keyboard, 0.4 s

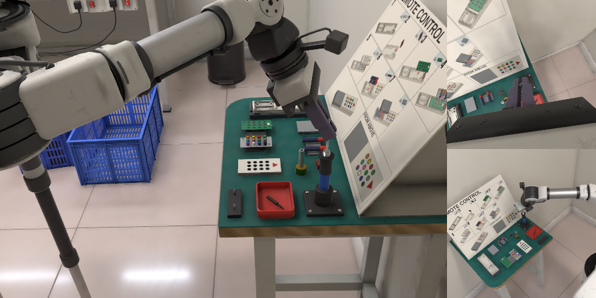R 138 410 617, 49 86 -11, -22 0 -98, 5. Base. Camera 570, -4 58 82, 100 7 0

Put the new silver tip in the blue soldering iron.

> f10 x5
